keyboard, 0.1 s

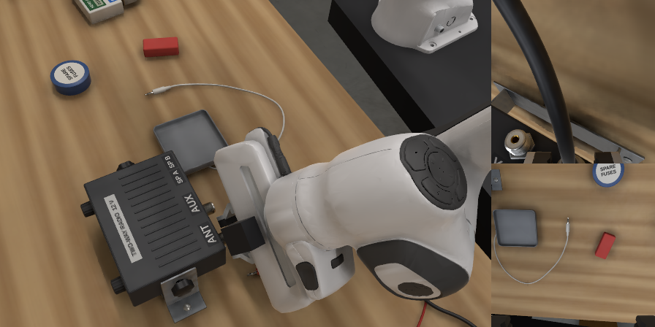R -136 332 609, -5 99 -12, -46 9 88, 80. L 2 564 288, -60 78 18, 39 48 -79, 27. Camera 619, 2 82 57, 100 -3 0

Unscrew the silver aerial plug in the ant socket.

L> a1 f1 w1 k5 l2
